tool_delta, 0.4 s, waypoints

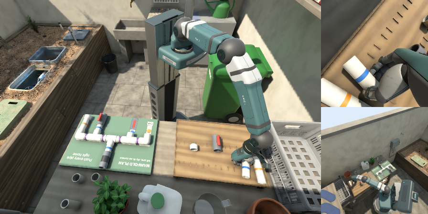R 411 769 228, 59 80 -13, -78 60 17, 27, tips 15 26 124, 24 69 125, 7 68 125. Base. Camera 1732, -2 79 61, 100 2 0

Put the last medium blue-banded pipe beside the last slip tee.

R500498497500499499485t501518495i499491498m499491497 B500500500
